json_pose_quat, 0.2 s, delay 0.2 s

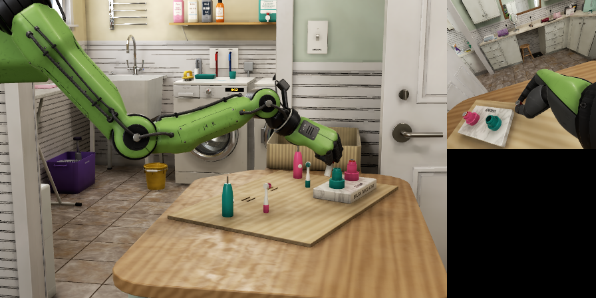R 733 -217 994, 56 46 -69, 57 -82 -9, 0, tips 15 37 124, 15 60 126, 7 44 66, -10 42 59. Base. Camera 21 -1477 1292, 33 92 -19, 94 -34 -1
{"arm": {"position": [0.733, -0.217, 0.994], "rotation": [0.157, -0.882, -0.259, -0.361], "gripper": 0.000, "thumb": [0.015, 0.037, 0.124], "index": [0.015, 0.060, 0.126], "middle": [0.007, 0.044, 0.066], "ring": [-0.010, 0.042, 0.059]}, "base": [0.000, 0.000, 0.000]}

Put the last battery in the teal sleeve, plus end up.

{"arm": {"position": [0.773, -0.165, 1.006], "rotation": [0.171, -0.839, -0.286, -0.431], "thumb": [0.016, 0.048, 0.120], "index": [0.017, 0.048, 0.122], "middle": [0.007, 0.045, 0.064], "ring": [-0.010, 0.043, 0.057]}}
